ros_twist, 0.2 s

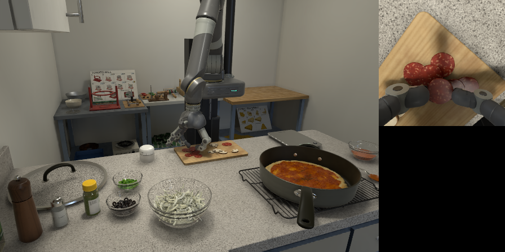R 427 -226 945, 0 0 -100, -78 -62 0, 27, tips 0 -28 158, 30 113 167, 0 22 160, -30 113 167. Base. Camera 1430 -557 1415, -90 28 -33, 30 95 0

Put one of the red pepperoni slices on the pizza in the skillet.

twist: {linear: {x: 0.000, y: -0.001, z: 0.075}, angular: {x: 0.00, y: 0.00, z: 0.00}}
gripper: {position: 0.012}
thumb: {thumb_x: 0.000, thumb_y: 0.000, thumb_z: 0.000}
index: {index_x: 0.000, index_y: -0.029, index_z: 0.017}
middle: {middle_x: 0.000, middle_y: 0.000, middle_z: 0.000}
ring: {ring_x: 0.000, ring_y: -0.029, ring_z: 0.017}
cmd_vel: {linear: {x: 0.000, y: 0.000}, angular: {z: 0.00}}
